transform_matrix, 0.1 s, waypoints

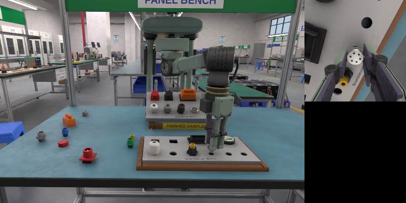R 891 64 69, 0 0 -100, 93 36 0, 26. Base. Camera 1428 -127 336, -97 1 -26, 0 100 1
matrix: -0.362 0.932 0.000 0.891 0.932 0.362 0.000 0.064 0.000 0.000 -1.000 0.069; gripper: 0.026
base: 0.000 0.000 0.000

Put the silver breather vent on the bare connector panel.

matrix: -0.356 0.934 0.001 0.892 0.934 0.356 -0.003 0.063 -0.003 0.000 -1.000 0.067; gripper: 0.001
